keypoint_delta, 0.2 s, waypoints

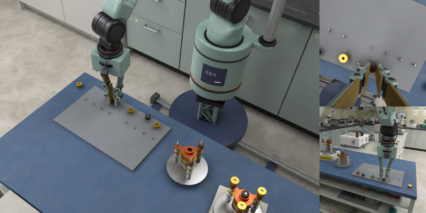R -143 1044 1023, 0 100 0, -93 0 36, 16. Base. Camera 1939, 3 73 69, 100 -4 0

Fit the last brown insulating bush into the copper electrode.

R510460490485500506515500494 B500500500
